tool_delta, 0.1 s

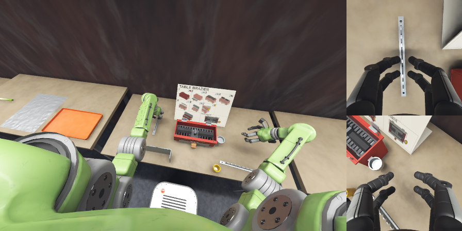R 472 662 328, -27 87 42, 84 0 54, 43, tips 18 -30 147, 18 29 146, -18 30 146, -18 -29 146. L -128 751 534, 6 97 23, 97 0 -23, 16, tips 19 16 146, 18 -16 146, -18 -16 147, -18 16 146. Base. Camera 813, 0 81 58, 100 0 0

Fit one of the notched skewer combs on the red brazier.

R483524483493507511501t500500500i500500500m500500500r500500500 L500496504502498494499t500500500i500500500m500500500r500500500 B500500500
